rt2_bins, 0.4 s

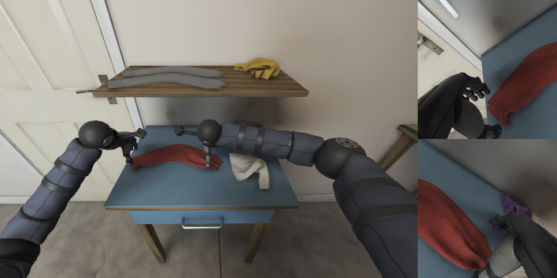R 619 -11 848, 2 0 -100, 97 -23 2, 96, tips 15 -12 123, 22 106 124, 4 106 125, -13 107 122, -27 102 103. L 591 295 877, 9 2 -100, -98 -18 -9, 60, tips 15 -9 124, 21 -85 126, 4 -84 125, -12 -85 121, -28 -87 109. Base. Head 0 38. Camera 137 0 1308, 79 0 -62, 0 -100 0

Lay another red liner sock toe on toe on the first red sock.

0 132 129 124 128 128 122 1 128 128 128 128 128 128 128 128 128 128 128 128 128 128 128 128 128 128 128 128 128 95 128 128 128 128 128 128 128 128 128 128 128 128 128 128 128 128 128 128 128 128
